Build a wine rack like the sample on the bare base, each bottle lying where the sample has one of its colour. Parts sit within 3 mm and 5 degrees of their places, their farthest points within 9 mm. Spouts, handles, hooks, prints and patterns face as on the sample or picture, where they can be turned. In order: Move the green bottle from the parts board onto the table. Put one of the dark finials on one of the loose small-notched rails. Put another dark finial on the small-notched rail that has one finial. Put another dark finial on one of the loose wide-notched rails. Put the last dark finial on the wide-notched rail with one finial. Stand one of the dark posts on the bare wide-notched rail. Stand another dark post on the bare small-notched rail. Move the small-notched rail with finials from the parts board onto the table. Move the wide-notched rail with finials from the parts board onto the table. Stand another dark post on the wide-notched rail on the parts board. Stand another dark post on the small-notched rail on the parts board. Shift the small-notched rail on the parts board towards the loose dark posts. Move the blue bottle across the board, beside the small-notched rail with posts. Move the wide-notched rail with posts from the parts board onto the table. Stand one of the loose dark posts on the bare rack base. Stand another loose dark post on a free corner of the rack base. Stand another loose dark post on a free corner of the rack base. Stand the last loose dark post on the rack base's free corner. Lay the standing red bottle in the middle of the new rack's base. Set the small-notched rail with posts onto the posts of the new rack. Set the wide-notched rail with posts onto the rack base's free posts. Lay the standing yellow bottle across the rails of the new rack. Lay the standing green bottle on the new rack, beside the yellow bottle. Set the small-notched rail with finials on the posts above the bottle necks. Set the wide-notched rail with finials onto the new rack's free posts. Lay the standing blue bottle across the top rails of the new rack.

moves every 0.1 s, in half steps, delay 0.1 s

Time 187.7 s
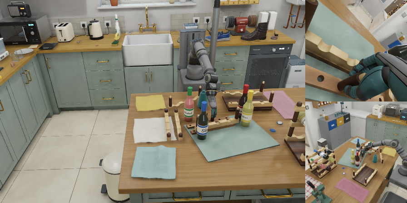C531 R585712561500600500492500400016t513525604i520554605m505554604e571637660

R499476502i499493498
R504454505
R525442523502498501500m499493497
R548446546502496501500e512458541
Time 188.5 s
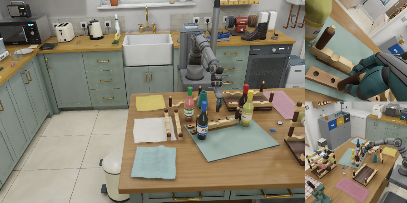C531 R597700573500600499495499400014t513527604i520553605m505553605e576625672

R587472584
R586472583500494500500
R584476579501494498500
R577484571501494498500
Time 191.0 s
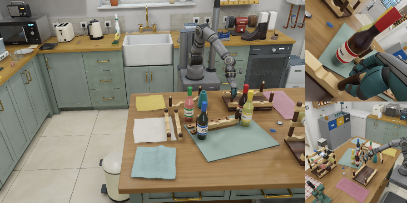C531 R621700597499600499500499400014t513527604i520553605m505553605e583619684

R498512499t501520492i498490497m500489495
R498522499t502525489i498488496m500487494
R498532499t502527488i498487496m500486494
R498534499m499485493
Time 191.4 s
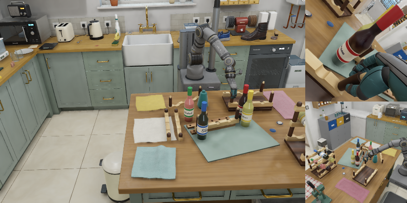C531 R621702596499600499500499400013t512527604i520552605m506553605e583619683

hold
R497520500503500500500
hold
hold
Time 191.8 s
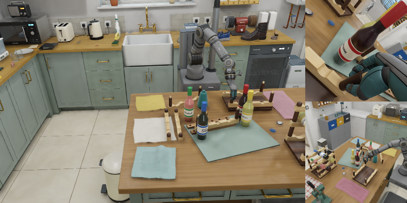C531 R622704597500600499500499400012t512528603i520552605m504553604e584619682

hold
Rt501514495i499493498m501492497
Rt500499500i500499500m500499500
R498514499i500501500m500501500
Rt500499500i500501500m500502500
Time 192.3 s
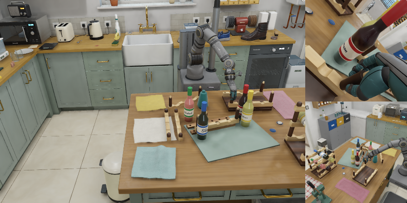C531 R621705596500600500500500400015t512526604i520553605m504553605e584620682

Rt500499500i500502500m500503500
Rt500498500i500503500m500503500
Rt500493500i499506500m500506500
Rt501494500m501504500
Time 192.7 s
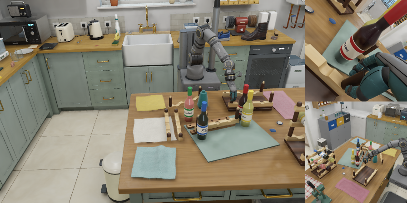C531 R622706596499600500500500400022t512523604i520557605m504558605e584620682

Ri500503500
Rt501498501m501501501
R498484499
R498458499
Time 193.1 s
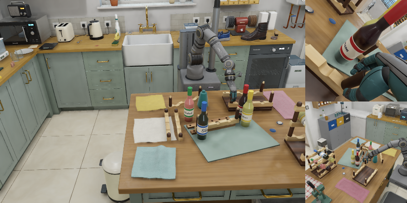C531 R622706596499600500500500400030t512518604i520560605m505561605e584620682

R492430494t500499500i500501500m500501500
R484412488500502500500
R461422472500506500500i500501500
R435450450500510500500
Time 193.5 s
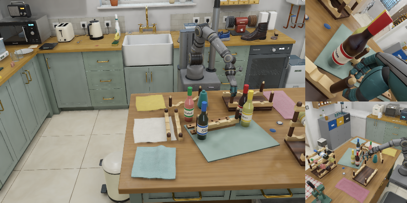C531 R620694595500600500499500400031t512517605i520561605m505561605e582618685

R411480432500514500500
R399500421500514500500
R393508419500516500500
R393512419500516500500
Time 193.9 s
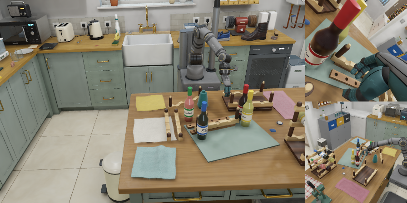C531 R606690583500600500492500400032t512517605i520561605m505562605e579620681

R393512419500516500500
R396512419500516500500e465542440
R396512419498516499500
R395514420498516499500
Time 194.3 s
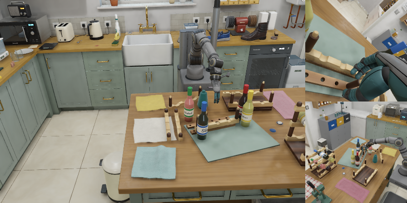C531 R585692567500600501481501402032t512517605i520561605m505562605e573628668

R413522433497512500500
R440538456499508502500
R471540479
R490528493
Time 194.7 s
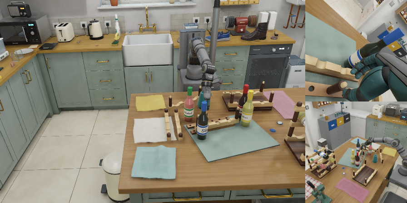C531 R574697558500600501475500403032t512517605i520561605m505562605e570635661

hold
hold
hold
hold
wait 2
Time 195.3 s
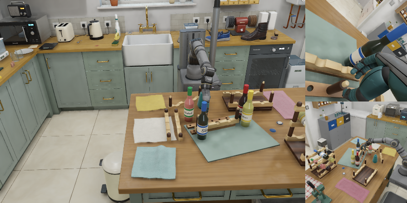C531 R573699558499600500475500403032t512517605i520561605m505562605e570636660

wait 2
R500516500
R500534500500502497500
R500548500
R500552500
R499550502500500500500
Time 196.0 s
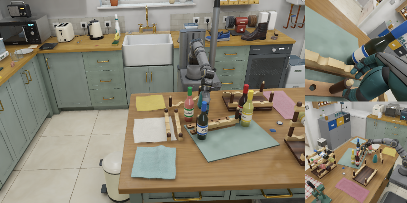C531 R574705557501600500474500403032t512517605i520561605m505562605e570638659

R500544500
R500528500
hold
R497504500
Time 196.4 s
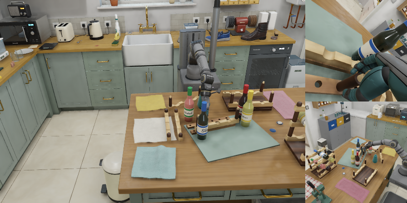C531 R574712557500600500475500403032t512517605i520561605m505562605e570639658

Rt500503500i500497500m500497500
Rt500509500i500492500m500491500
Rt500506500i500495500m501495500
Rt501506499m500497499
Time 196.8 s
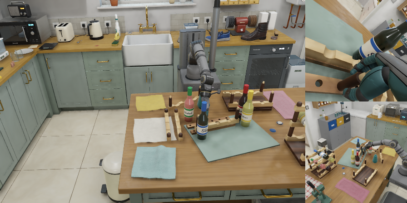C531 R573712558500600500475500403025t512520605i520558605m505558606e570640657

Rt500501500i500498500m500498500
Rt500503500i500495500m500495500
Rt500503500
R500500500t500503499i499499499m500499499
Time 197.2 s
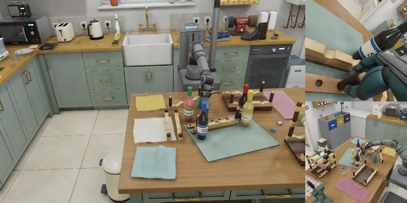C531 R573712557500600500475500403017t513524605i520553606m505553606e570639657

Rt501510497i499497498m500498498
Rt502515495i499494498m500495497
R499494502t501516495i499493498m500494497
R500472503i499492498m500493498
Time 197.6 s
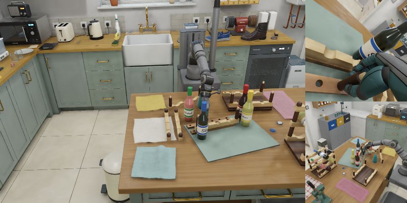C531 R573713557500600500475500403015t513526604i520554605m505553605e570640657

R504450508
R523446537500504500500m499493497
R542456568500506500500
R559470595500510500500
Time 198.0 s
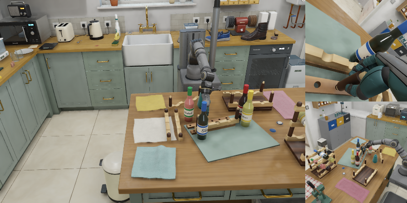C531 R576705561501600500474500404014t513527604i521553605m505553605e572633663

R565480607500510500500
R568486614502512501500
R569488615502512501500
R569488615503512500500
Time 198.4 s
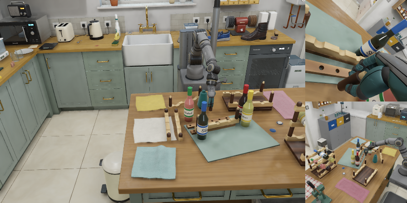C531 R585702577500600499469499405013t513527604i521553605m505552604e578624674

R569488615501512498500
R570488614501510498500
R570488614502510501500
R570488614502510501500
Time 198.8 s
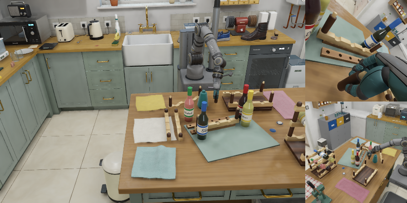C531 R597700597501600499462499408013t513527604i521553605m505552604e582616689

R569490613502512501500
R569490613502512501500
R569490613503512500500
R568490610503510500500
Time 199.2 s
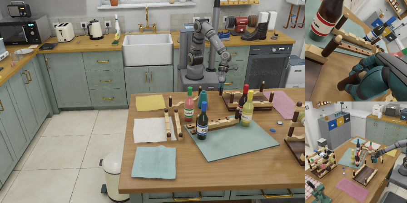C531 R609698617500600499456499410013t513527604i521553605m505552604e582614701

R563494601501510498500
R546514573
R526530542
R508530516502502501500t501512497m500496499
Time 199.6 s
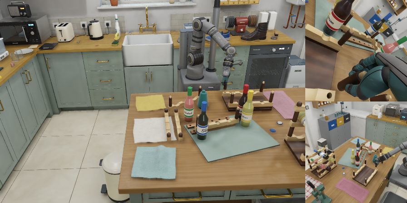C531 R621698636500600499451499413013t513527604i521553605m505552604e581613707

R502516504t501509497i498494498m500497499
hold
hold
hold
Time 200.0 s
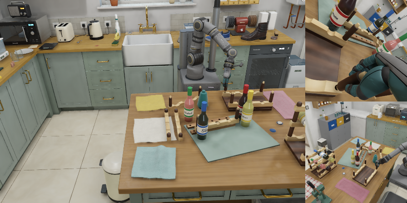C531 R621701637500600500450500413014t513526604i520554605m505553605e582613706

hold
hold
R498500496
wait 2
R497500498
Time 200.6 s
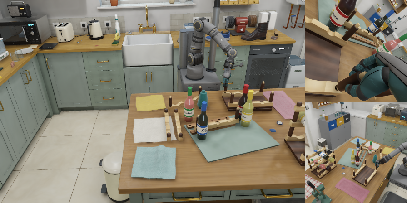C531 R621701637500600500450500413014t513526604i520554605m505553605e582613706

hold
hold
R497502500497500498500
R496504502494500498500
R498504503
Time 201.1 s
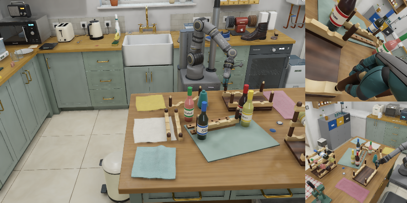C531 R621702637501600498450499413014t513526604i520554605m505553605e582613707

hold
R498508499
R498512499
hold
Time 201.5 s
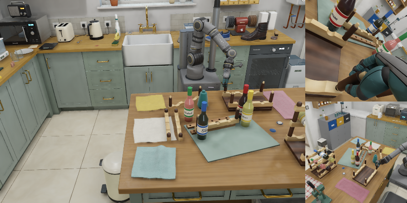C531 R621703637501600497450498413014t513526604i520554605m505553605e582613707

R498504499
hold
hold
R498510499t501517495i499490497m500493498
R498520499t503525489i498485494m500489495
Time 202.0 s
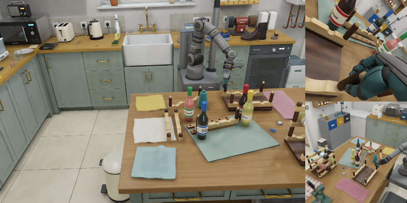C531 R621703637501600497450498413014t513526604i520553605m505552605e583613706

R498528499t503527488i498484494m500488495
R498530499t503527488i497484494m500487495
Rm500487494
R500516500
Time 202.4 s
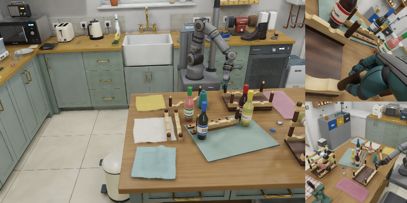C531 R621706637501600497450497413012t512528603i521553605m505552605e584613704

hold
hold
hold
Rt503514495i498492497m500494497
Rt501500500i500499500m500499500
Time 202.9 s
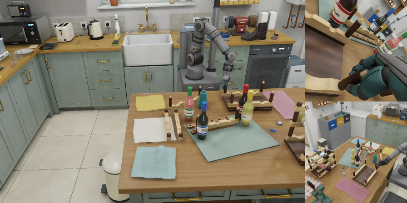C531 R621707637500600496450497413012t511528604i520553605m505552605e584613703

Rt500499500i500501500m500501500
Rt500499500i500501500m500502500
Rt500499500i500502500m500502500
Rt500498500i500502500m500503500
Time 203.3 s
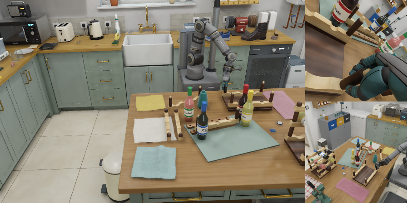C531 R621708637501600497450498413017t511525604i521556605m505554605e584614703

Rt501492500i500506500m500507500
Rt501493500
Rt501495500i500503500
Rm500501501
R498484499t501500501
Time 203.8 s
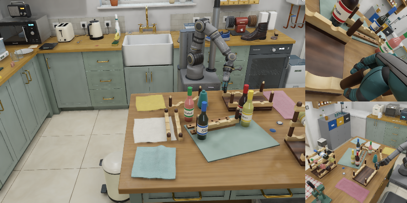C531 R621708637501600497450498413030t512519604i521561605m505561605e584614703

R498456499
R499428494499496502500t501494500i499506500m500506500
R501412486495488506500t500488500i499511500m500511500
R502420477493476512500t500483500i500516500m500516500
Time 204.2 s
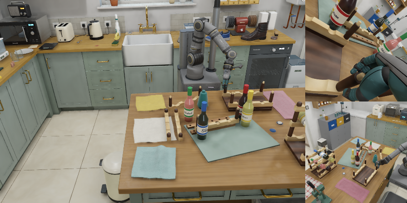C531 R621702637500600497451497413032t512517605i520562605m505562606e582613706

R504442468491468516500t500482500i500517500m500517500
R506466462490462517500
R505482459489458519500
R507490460489458519500
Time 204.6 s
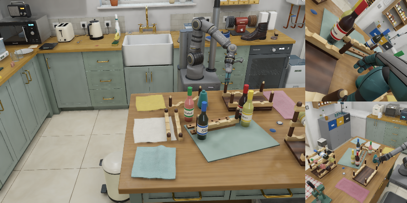C531 R622691631492599490470488405074t512496605i520583606m505582606e580613711

R506494462489458519500
R507496460489458519500
R507496460487456518500
R506496462487458518500
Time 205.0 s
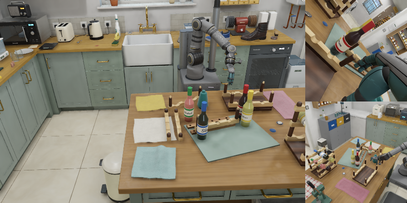C531 R623690625485597482493481402075t512495604i520583605m505583606e580613710

R504496461487458518500
R504496461489458519500
R504496461489458519500
R504496461489458519500
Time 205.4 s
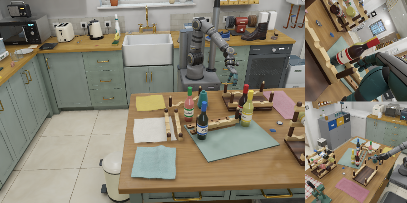C531 R624689618481593470521474406075t512495604i520583605m505583606e580613709

R504498461489458519500
R506496462489458519500
R504496461487458518500
R504496461487458518500
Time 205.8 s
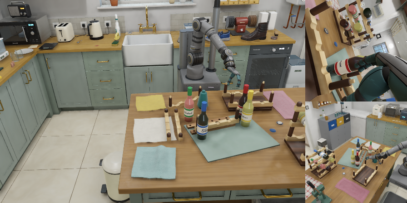C531 R625688611479588458547472417075t512495604i520583605m505583606e581613706

R504496461489458519500
R502496467491462516500
R502496477493472512500
R499498484494482508500
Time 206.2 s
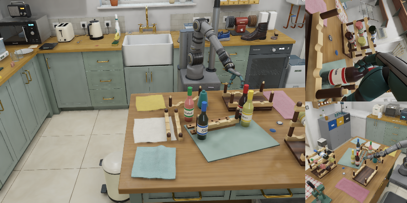C531 R627687604482583447569472433075t512495604i520583605m505583606e581613703

R501498488495488506500
R500498490496490505500
R500500490496490505500
R500502490498488506500
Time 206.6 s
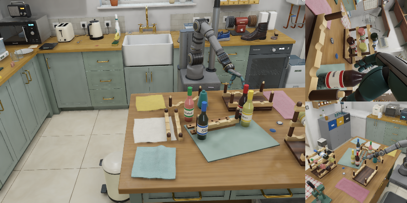C531 R627687602483580443576474441075t512495604i520583605m505583606e581614701

R500500490498488506500e489502487
R501502488498488506500e477504478
R499498484496486505500e460506470
R500494483494482505500e450508466
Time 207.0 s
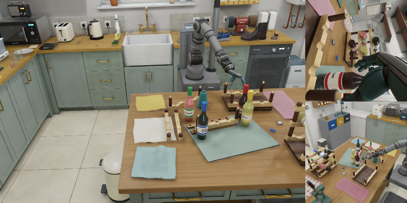C531 R627688600484579441582477447075t512495604i520583605m505583606e579614698

R501488478492480507500e446508465
R501488478492478507500
R502492474493472510500
R502494467491466513500
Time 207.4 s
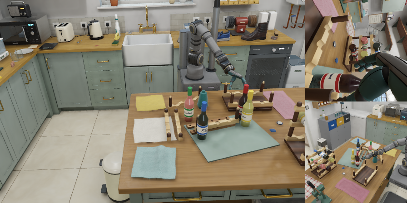C531 R628687597487576437587478456075t512495604i520583605m505583606e573615693

R501496461488460516500
R501500461489458519500
R501506468489458519500
R501512476489458519500
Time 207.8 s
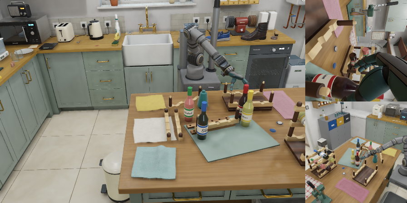C531 R629686591495572430596485478075t512495604i520583605m505583606e561621683

R497524483487458518500
R498534486487460518500
R500542480489468515500
R501542471495478511500
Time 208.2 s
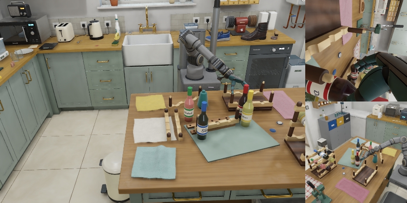C531 R629689587506566425600495504075t512495604i520583605m505583606e554628675

R503532475
R501516486
hold
hold
